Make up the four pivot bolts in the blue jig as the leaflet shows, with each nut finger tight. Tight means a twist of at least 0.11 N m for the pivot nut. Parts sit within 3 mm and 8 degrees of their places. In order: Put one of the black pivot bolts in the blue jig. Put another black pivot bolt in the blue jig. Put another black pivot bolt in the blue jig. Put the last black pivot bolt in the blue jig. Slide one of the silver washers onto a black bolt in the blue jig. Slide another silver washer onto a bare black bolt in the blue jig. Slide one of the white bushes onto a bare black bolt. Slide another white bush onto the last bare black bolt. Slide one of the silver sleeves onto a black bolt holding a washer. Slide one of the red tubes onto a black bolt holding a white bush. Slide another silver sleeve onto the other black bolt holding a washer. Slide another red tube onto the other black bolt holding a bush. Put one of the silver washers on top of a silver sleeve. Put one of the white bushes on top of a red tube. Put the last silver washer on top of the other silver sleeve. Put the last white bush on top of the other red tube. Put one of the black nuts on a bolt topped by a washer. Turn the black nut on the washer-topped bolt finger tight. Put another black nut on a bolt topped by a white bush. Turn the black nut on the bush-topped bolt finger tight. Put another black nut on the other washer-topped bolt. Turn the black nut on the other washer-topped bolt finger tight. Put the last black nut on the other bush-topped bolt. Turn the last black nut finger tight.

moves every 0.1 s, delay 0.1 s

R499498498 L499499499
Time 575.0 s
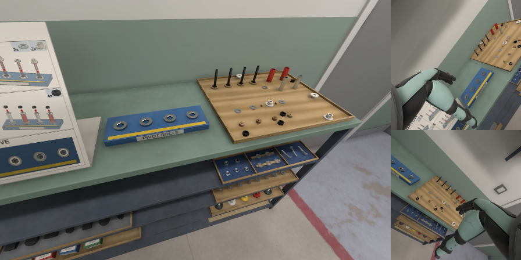C544 R583509298500600500492500600080t513490603i518589604m503590605e627516240 L483500297500600500508500400081t513510603i518411604m503410605e418485256 E494522

R499498496
R500498492
R500498487 L499498498
R500498482
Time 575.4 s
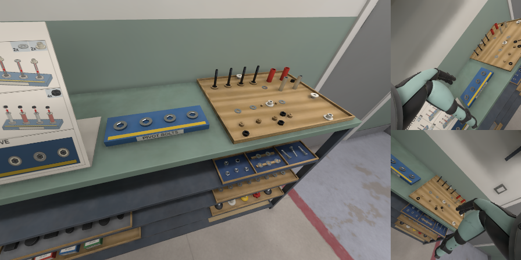C544 R583509295500600500492500600080t513490603i518589604m503590605e627516239 L483500297500600500508500400081t513510603i518411604m503410605e418485256 E494522

R500498484
R500498490
R499498495
R499498497
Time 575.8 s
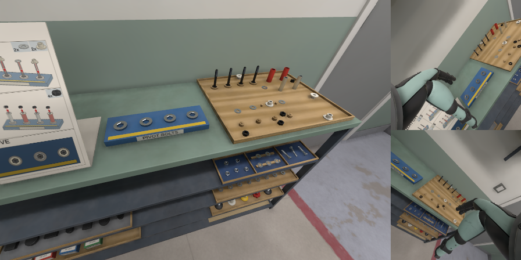C544 R584509291500600500492500600080t513490603i518589604m503590605e628518238 L483500297500600500508500400081t513510603i518411604m503410605e418485256 E494522

hold
hold
hold
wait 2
R498496498
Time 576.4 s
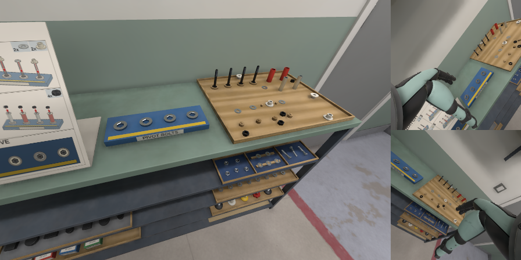C544 R584509291500600500492500600080t513490603i518589604m503590605e628518237 L483500297500600500508500400081t513510603i518411604m503410605e418485256 E494522

R498496497
hold
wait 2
R499497498 L499499499
R499495498 L499500499
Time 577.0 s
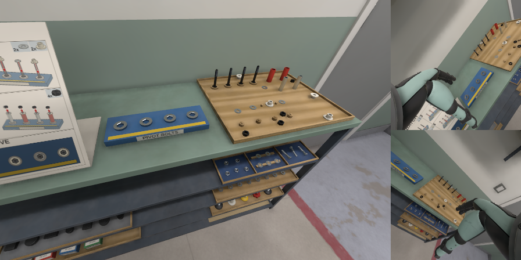C544 R584509290500600500492500600080t513490603i518589604m503590605e628517238 L483500297500600500508500400081t513510603i518411604m503410605e418485256 E494522

R499492498e500493498 Le498498502
R499490497e501489495 Le497495502
R499488496501500500500e501487494 L499499498e497494502
R499487497e500486495 Le497495503
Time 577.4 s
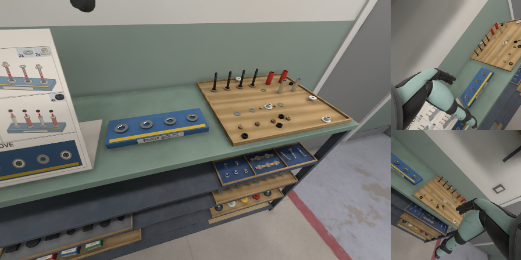C543 R583509292500600500492500600080t513490603i518589604m503590605e628517238 L483504300500600500508500400081t513510603i518411604m503410605e417487258 E494522

R499486498e500483494 Le496493502
R498484499e500480493 Le496491501
R498482498e500478493 Le496491501
R499481498e500478493 Le496490502
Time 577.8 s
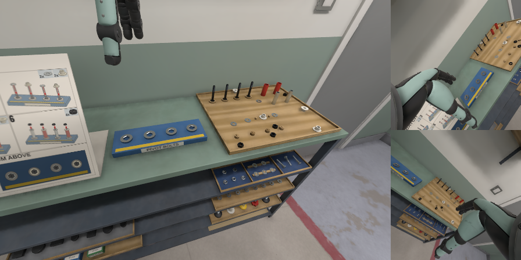C541 R583512297500600501492499600080t513490603i518589604m503590605e627518240 L482513305500600500508500400081t513510603i518411604m503410605e415491263 E494522

R499480498e500476492 Le496489501
R499479499e500475492 Le496489501
R499479499e500475494 Le496489501
R499478499e500475494 Le497488500
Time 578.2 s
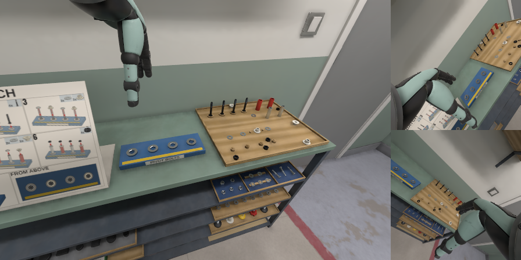C538 R582515304500600501492499600080t513490603i518589604m503590605e627519245 L482525312500600500508500400081t513510603i518411604m503410605e413498269 E494522

R499477499e499474494 Le497488500
R499477499e499475496 Le498490500
R499477499e499476498 Le498490500
R499477499e499476498 Le498489500
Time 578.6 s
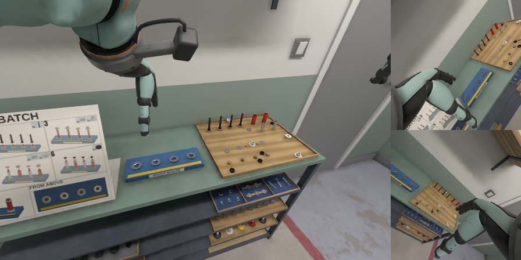C534 R582518312500600501491499600080t513490603i518589604m503590605e626520250 L481537319500600500509500400081t513510603i518411604m503410605e411504276 E494522

R499478499e499475496 Le498489499
R498478499e499476497 Le499490500
R498478499e499477498 Le499490500
R499480500e499477497 Le499490499
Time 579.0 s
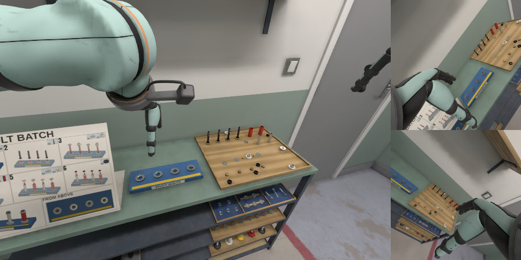C531 R581521319500600500491500600080t513490603i518589604m503590605e625521255 L480549326500600500509500400081t513510603i518411604m503410605e410511282 E494522

R499481499e499480498 Le499491500
R499482499e500481499 L499498498e499492500
R499483500e500480497 Le500491500
R499485499e500482498 Le500492500
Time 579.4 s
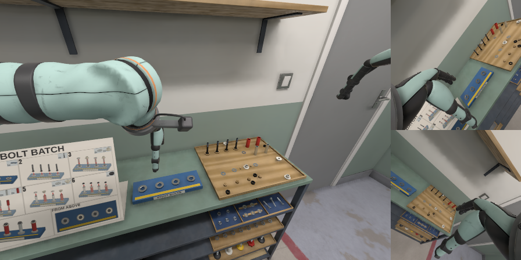C529 R580523325500600500491500600080t513490603i518589604m503590605e625522259 L480560331500600500509500400081t513510603i518411604m503410605e409517287 E494522

R498487499e499487500 Le500495500
R498489499e499489501 L499498499e500496500
R499490499e499492502 Le500497500
R499491499e499493502
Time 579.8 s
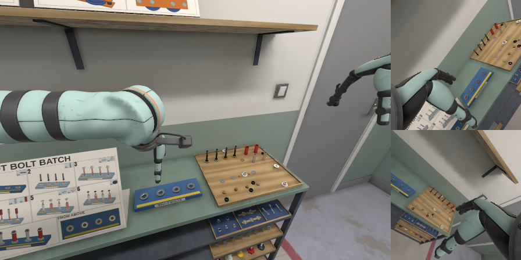C528 R580525328500600500491500600080t513490603i518589604m503590605e624524262 L479566335500600500509500400081t513510603i518411604m503410605e409521290 E494522

R499494499e499496503
L499497498
hold
hold
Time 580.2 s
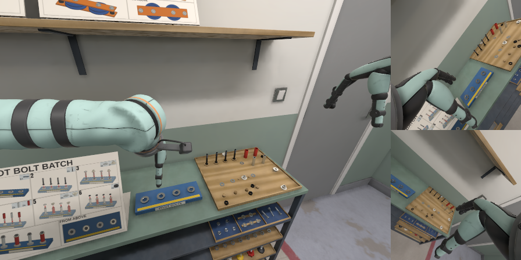C527 R580526329500600501491499600080t513490603i518589604m503590605e624525263 L479568336500600500509500400081t513510603i518411604m503410605e409522291 E494522

hold
hold
B501499500
B503494501
B505488502
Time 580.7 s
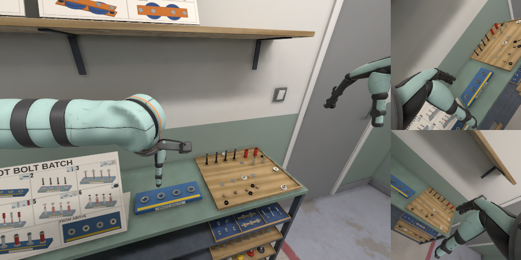C527 R580526329500600501491499600080t513490603i518589604m503590605e625525263 L479568336500600500509500400081t513510603i518411604m503410605e410522291 E494522

R503499501499500500500 B508482504
B512477505
B515471506
B517465507
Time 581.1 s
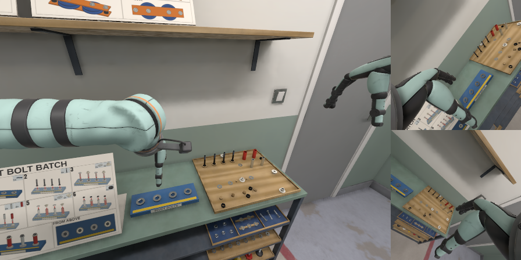C527 R580526330500600500491500600080t513490603i518589604m503590605e626525266 L479568336500600500509500400081t513510603i518411604m503410605e411522292 E495522

R501499499 B519460508
B522456509
B524452509
B526448510
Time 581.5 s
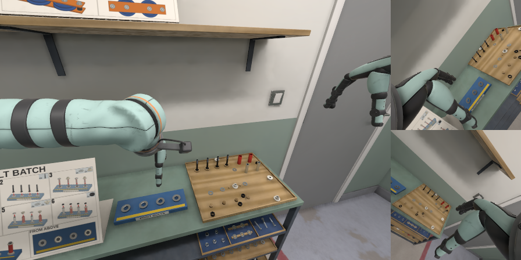C527 R580526330500600500491500600080t513490603i518589604m503590605e627525266 L479568336500600500509500400081t513510603i518411604m503410605e412522293 E495522

B528445511
B529442512
B530440512
B531438512
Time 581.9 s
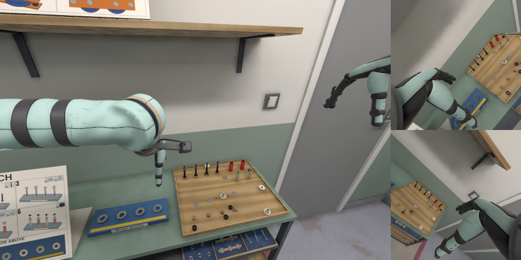C527 R580526330500600500491500600080t513490603i518589604m503590605e627525266 L479568336500600500509500400081t513510603i518411604m503410605e412522292 E495522

B531437512
B531437512
B531438513
B531438513
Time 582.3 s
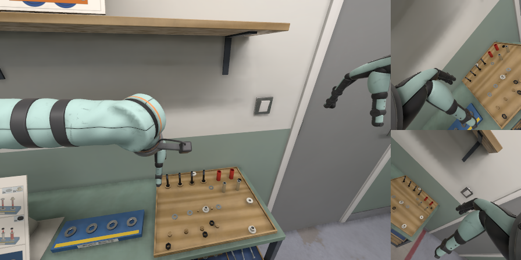C527 R580526329500600500491500600080t513490603i518589604m503590605e627525266 L479568335500600500509500400081t513510603i518411604m503410605e411522292 E494522

B531439512
B529442511
B528444511
B527447511
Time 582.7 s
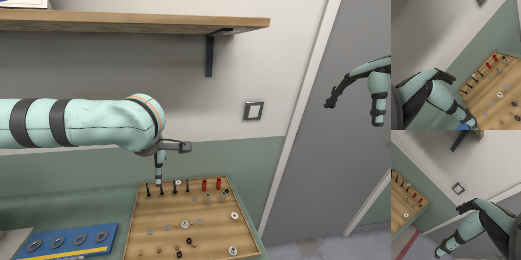C527 R580526329500600500491500600080t513490603i518589604m503590605e626525265 L479568335500600500509500400081t513510603i518411604m503410605e411522291 E494522

B524451510
B522455509
B520459508
B518464507
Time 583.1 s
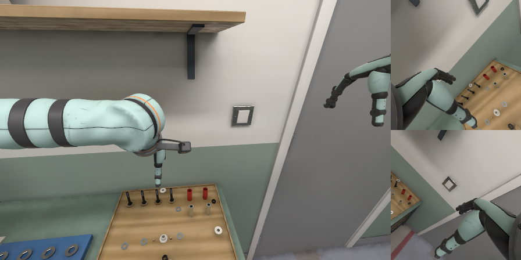C527 R579526329500600500491500600080t513490603i518589604m503590605e625525264 L479568335500600500509500400081t513510603i518411604m503410605e410522291 E494522

B515470506
B512475505
B510481504
B507487503
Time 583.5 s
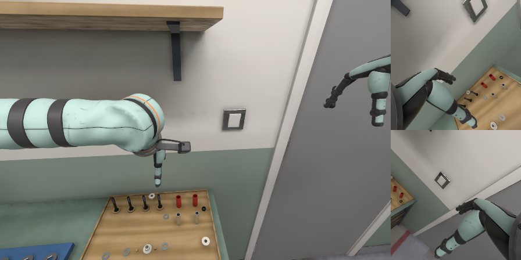C527 R579526329500600500491500600080t513490603i518589604m503590605e624525263 L479568335500600500509500400081t513510603i518411604m503410605e408522290 E494522

B503493501
hold
hold
hold
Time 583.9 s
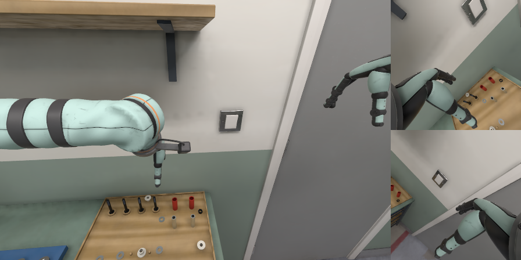C527 R579526329500600500491500600080t513490603i518589604m503590605e623525263 L479568335500600500509500400081t513510603i518411604m503410605e408522290 E494522

hold
hold
hold
hold
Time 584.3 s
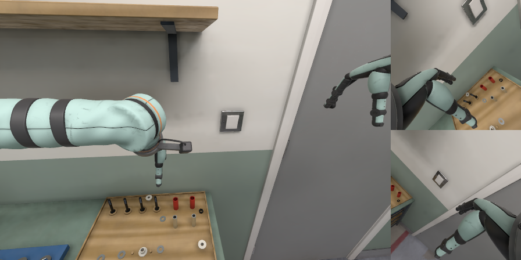C527 R580526329500600500491500600080t513490603i518589604m503590605e624525263 L479568335500600500509500400081t513510603i518411604m503410605e409522291 E494522

hold
hold
hold
E507504
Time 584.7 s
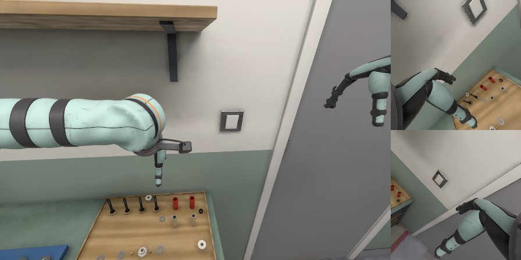C527 R580526329500600500491500600080t513490603i518589604m503590605e624525263 L479568335500600500509500400081t513510603i518411604m503410605e409522291 E494522

E528516
E560533
E593551
E615563
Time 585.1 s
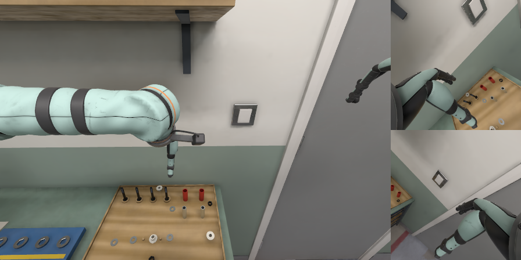C532 R594524316500600500507500600080t513490603i518589604m503590605e628523244 L496566338500600500493500400081t513510603i518411604m503410605e419520305 E504527

E622567
E612561
E587547
E552528
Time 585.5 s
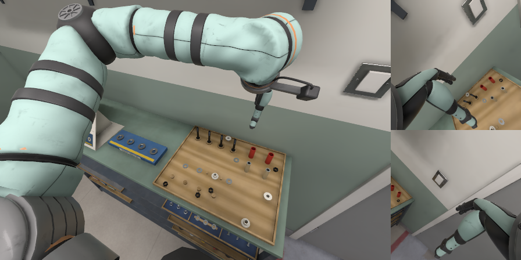C547 R624520262500600500555500584080t513490603i518589604m503590605e618519183 L549562330500600500445500416081t513510603i518411604m503410605e466516338 E533543

hold
hold
hold
hold
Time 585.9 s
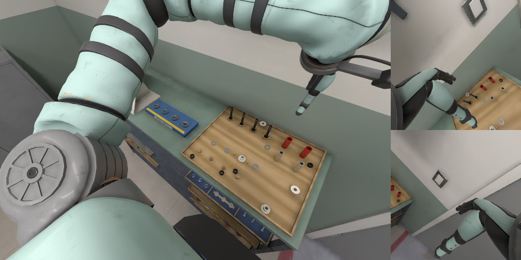C551 R627519247500600500565500576080t513490603i518589604m503590605e610518169 L561561323500600500435500424081t513510603i518411604m503410605e480515342 E540547

hold
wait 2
Le504517506
Le509533510
Le510536510
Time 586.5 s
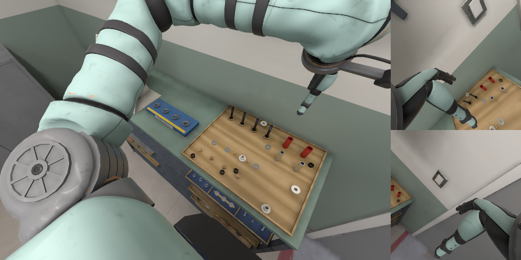C551 R627519247500600500565500576080t513490603i518589604m503590605e610518169 L561561323500600500435500424081t513510603i518411604m503410605e481522345 E540547

Le510536507
Le512535504
Le509526502
hold
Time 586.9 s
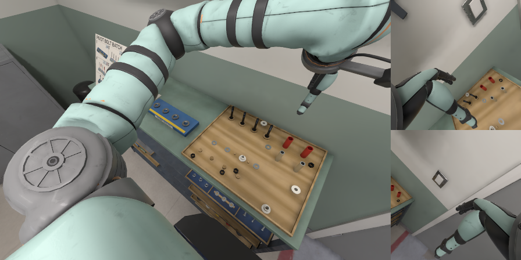C551 R627519247500600500565500576080t513490603i518589604m503590605e610518169 L561561323500600500435500424081t513510603i518411604m503410605e485535346 E540547

hold
hold
hold
Li501500500
Lm501500500
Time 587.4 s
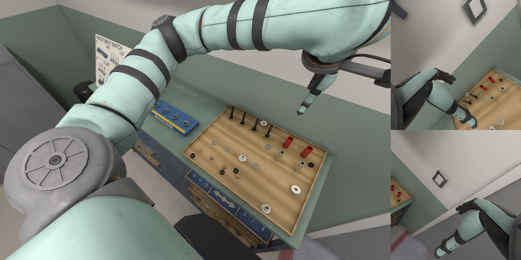C551 R627519247500600500565500576080t513490603i518589604m503590605e610518169 L561561323500600500435500424081t513510603i518411604m504410605e485536347 E540547

Li502500500m502500500
hold
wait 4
L496502505t500495501i500508501m500506500
L494507511t500489501i500514501m500511500
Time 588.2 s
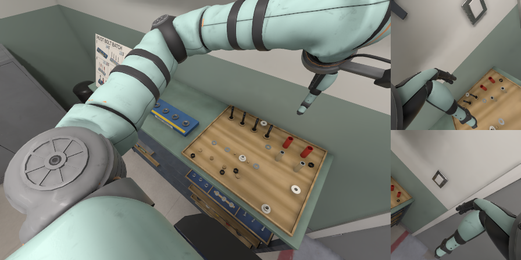C551 R627519247500600500565500576080t513490603i518589604m503590605e610518169 L561561324500600500435500424081t513510603i520411604m505411605e485536347 E540547

L491513519500501500500t500488501i500514501m500512500
L488518527t500487500i500511500m500512500e481530508
L485523533500501500500t500489500i500511500m500512500
L484527537t500488500i500511500m500512500
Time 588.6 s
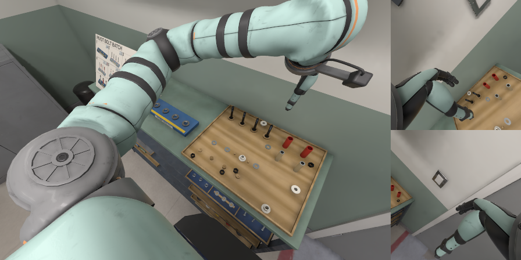C551 R627519247500600500565500576080t513490603i518589604m503590605e610518169 L557568334500600500434499425057t513496605i520428606m505425605e476548350 E540547

L484528537501501500500t500488500i500511500m500512500
L484528537t500489500i500511500m500512500
L484529537500501499500t500490500i500506500m500505500
L484529537500501499500t500497500i500504500m500505500
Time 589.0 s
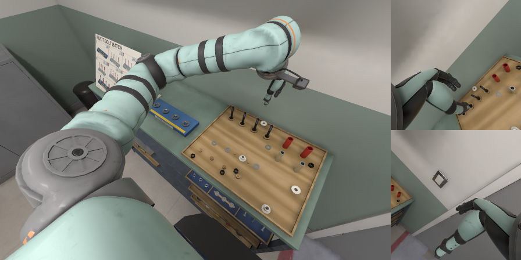C551 R627519247500600500565500576080t513490603i518589604m503590605e611518169 L551582351500600500433500426030t513483605i520441606m505440605e464561351 E540547

L484529536501501500500t500496500m500503500
L484529535501501500500t500498499i500503499m500503499
L485530535500501500500t501491498i500505499m500505499
L485531535500501499500t500499500i500500499m500501500
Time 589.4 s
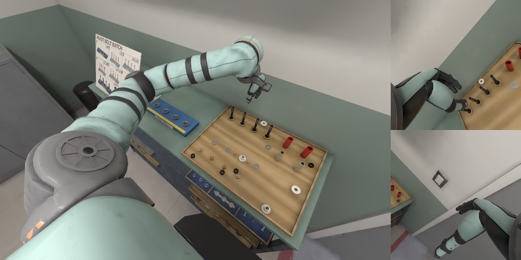C551 R627519247500600500565500576080t513490603i518589604m503590605e611518169 L544595367499600500431499427021t513478604i520445605m505443605e455570349 E540547

L486532534501501499500i500498500
L487533532501501500500
L489531525
L492527518501501499500
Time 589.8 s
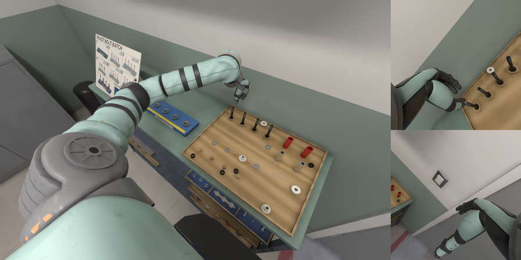C551 R627519247500600500565500576080t513490603i518589604m503590605e611518169 L539611382499600500430499428020t513477604i520444605m505444605e451576347 E540547

L495520510
L497512503500500500500
L499504500
L500500499
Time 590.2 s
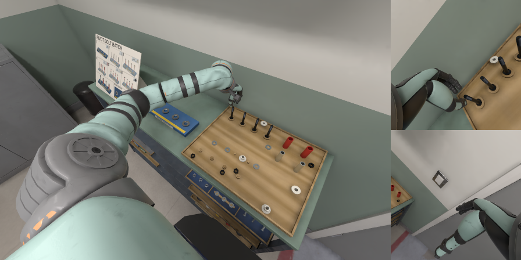C551 R627519247500600500565500576080t513490603i518589604m503590605e611518169 L537619386500600500430500429021t513477605i520444605m505444605e450579346 E540547

hold
hold
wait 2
L499497499
hold
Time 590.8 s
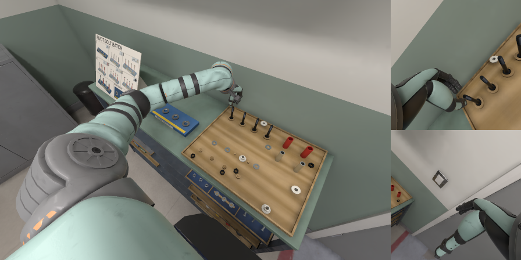C551 R627519247500600500565500576080t513490603i518589604m503590605e611518169 L537619386500600500430500429021t513477605i520444605m505444605e450579346 E540547

L499497499
hold
hold
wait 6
L499504499
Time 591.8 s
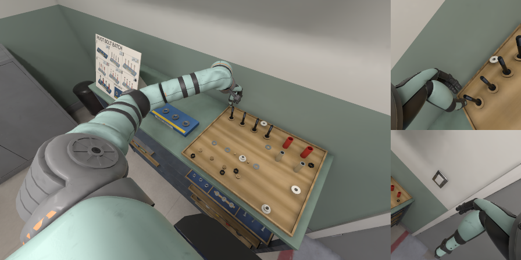C551 R627519247500600500565500576080t513490603i518589604m503590605e611518169 L537619386500600500430500429021t513477605i520444605m505444605e450579346 E540547

L499510499
L498516499
L498520500
L499518500
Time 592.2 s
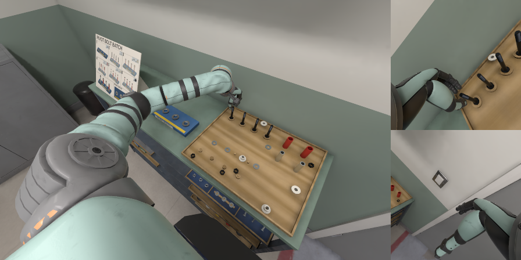C551 R627519247500600500565500576080t513490603i518589604m503590605e611518169 L537625386500600500430500429021t513477605i520444605m505444605e450582344 E540547

L499515499
L499509499
L499504499
hold
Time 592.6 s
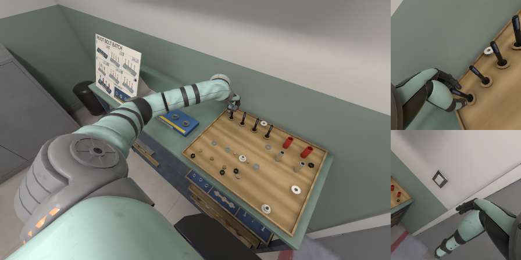C551 R627519247500600500565500576080t513490603i518589604m503590605e611518169 L537631386500600500430500429021t513477605i520444605m505444605e451584343 E540547

hold
L500498500
hold
Lt500497500i500501500m500503500
